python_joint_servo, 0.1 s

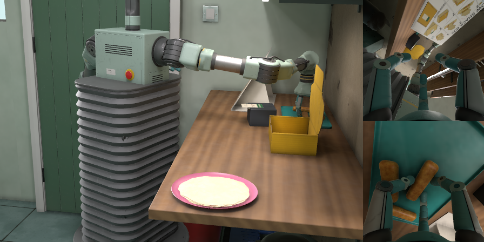R joints 65 69 -57 64 -140 115 21, 463 -616 24, 0 0 -100, -40 92 0, 36, tips 0 -30 146, 21 13 146, -21 13 146. L joints 24 43 -29 130 -93 55 17, 377 35 146, 10 -98 -14, 93 5 35, 58, tips 0 37 146, 32 -19 146, -32 -19 147. Torso joints 298. Base. Camera -1483 -1308 558, 79 55 -28, 57 -82 2
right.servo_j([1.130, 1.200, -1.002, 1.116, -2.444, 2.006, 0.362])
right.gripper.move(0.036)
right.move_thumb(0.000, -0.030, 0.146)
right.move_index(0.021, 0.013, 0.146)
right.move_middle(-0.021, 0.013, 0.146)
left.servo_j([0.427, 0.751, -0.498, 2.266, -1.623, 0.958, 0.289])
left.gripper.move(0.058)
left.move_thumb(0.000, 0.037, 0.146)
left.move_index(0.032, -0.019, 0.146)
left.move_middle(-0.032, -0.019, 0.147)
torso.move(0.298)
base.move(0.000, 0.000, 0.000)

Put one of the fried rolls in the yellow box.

right.servo_j([1.164, 1.202, -1.015, 1.117, -2.459, 2.038, 0.346])
right.gripper.move(0.021)
right.move_thumb(0.000, -0.025, 0.145)
right.move_index(0.019, 0.011, 0.145)
right.move_middle(-0.019, 0.010, 0.145)
left.move_index(0.033, -0.019, 0.147)
